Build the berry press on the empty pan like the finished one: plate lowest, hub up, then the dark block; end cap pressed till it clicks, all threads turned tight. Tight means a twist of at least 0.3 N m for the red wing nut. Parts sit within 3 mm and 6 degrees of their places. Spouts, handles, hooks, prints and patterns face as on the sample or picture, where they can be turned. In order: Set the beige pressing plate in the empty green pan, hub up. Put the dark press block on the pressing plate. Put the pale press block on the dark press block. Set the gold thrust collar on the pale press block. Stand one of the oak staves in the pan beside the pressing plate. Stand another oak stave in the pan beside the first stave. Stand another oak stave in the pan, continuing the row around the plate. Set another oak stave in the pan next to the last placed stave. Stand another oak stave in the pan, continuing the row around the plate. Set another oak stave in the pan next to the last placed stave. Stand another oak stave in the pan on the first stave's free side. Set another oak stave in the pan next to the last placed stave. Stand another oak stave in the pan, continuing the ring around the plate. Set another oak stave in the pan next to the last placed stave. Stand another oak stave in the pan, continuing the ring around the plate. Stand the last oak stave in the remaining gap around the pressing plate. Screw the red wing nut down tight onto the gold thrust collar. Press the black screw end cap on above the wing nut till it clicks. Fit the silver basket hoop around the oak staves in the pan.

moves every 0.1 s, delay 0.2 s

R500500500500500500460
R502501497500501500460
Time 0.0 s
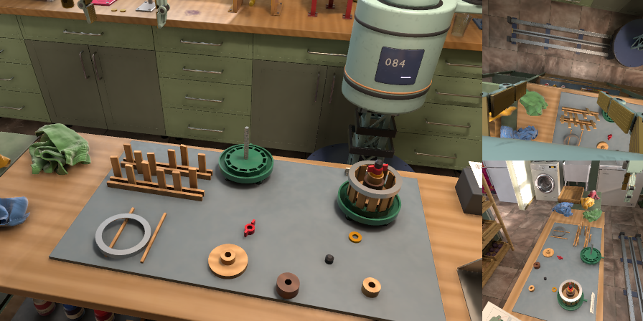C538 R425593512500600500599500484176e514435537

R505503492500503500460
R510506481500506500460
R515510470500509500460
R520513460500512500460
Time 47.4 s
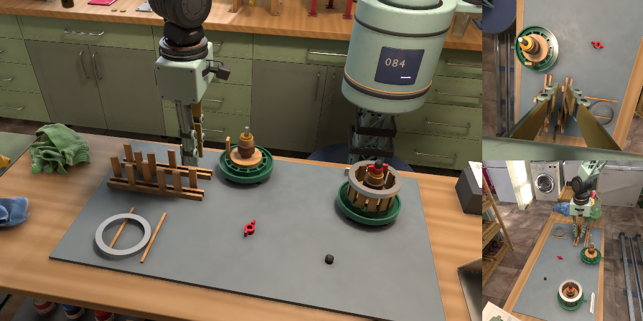C538 R473638434501600500483500401023e525458480

R500512500500497500500
R500517501
R500518500
R500513500499500501500
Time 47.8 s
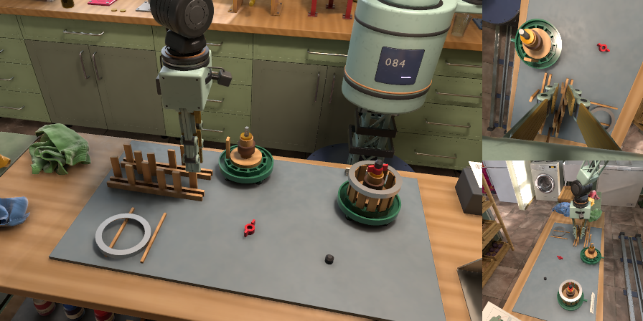C538 R473643433500600500491501400023e524461478

R500505500
hold
R500501500500500500500
hold
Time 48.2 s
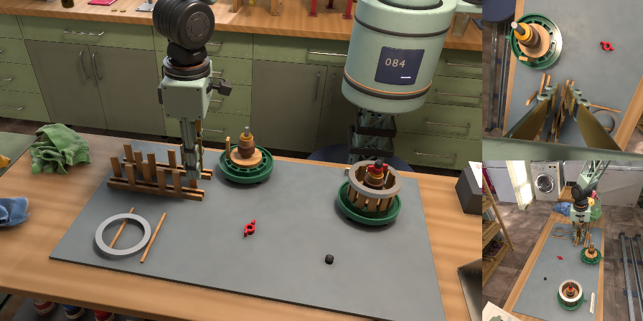C538 R473648433500600500491500400023e522464477

hold
R500500500500500500477
hold
hold
hold
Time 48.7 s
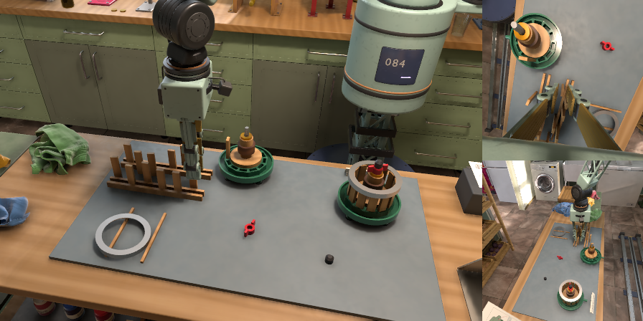C538 R473648434500600500491500400023e522465477

hold
hold
hold
hold
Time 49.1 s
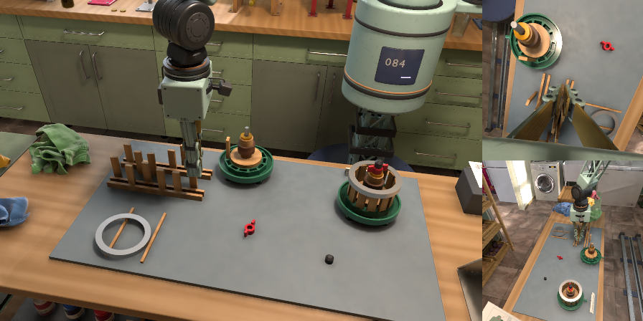C538 R473648434500600500491500400006e522465477

R500497500
R500492500
R500488500
R500488500500502500500
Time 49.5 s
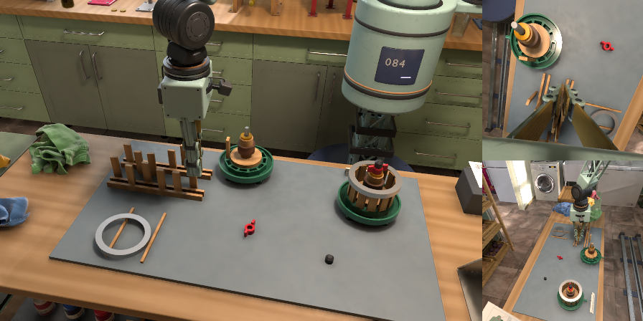C538 R473647433500600500491500400005e522464477

R500487500500505500500
R500485500501509499500
R502483502501513499500
R506483504500516500500
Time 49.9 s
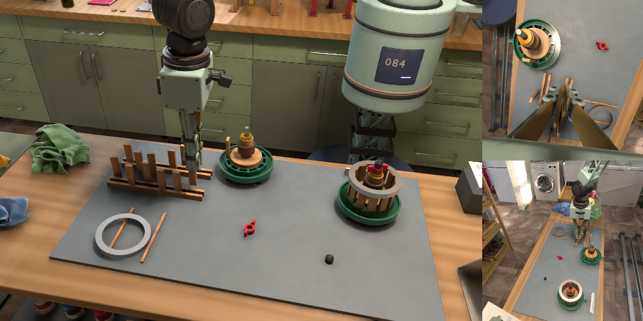C538 R473643433499600499488499401005e524461478

R511484508500518500500
R516486511500518500500
R518490513501518499500
R519490513501518499500
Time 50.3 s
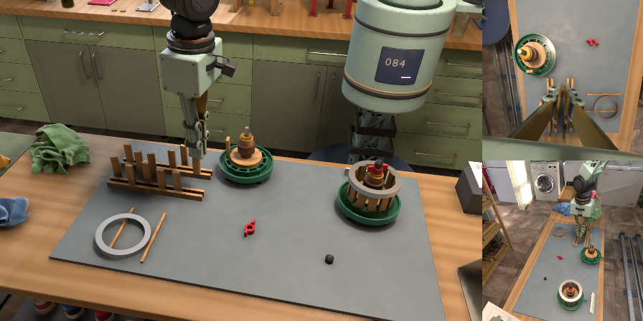C538 R476635436499600500463499407005e527455481

R519490513501519499500
R519490513500519499500
R519489514500518499500
R518490513501518499500
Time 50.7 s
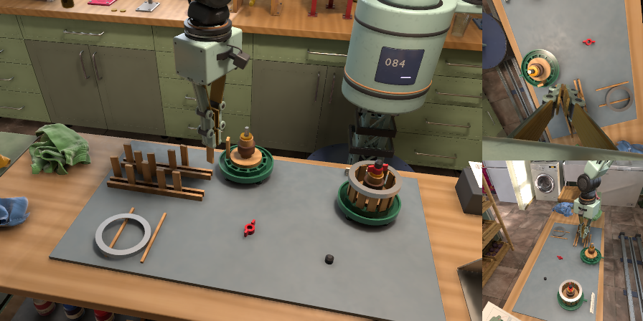C538 R484631441499600500440499420005e531447484

R517494511501518499500
R514501509501518499500
R509508506501518499500
R503516503500517499500
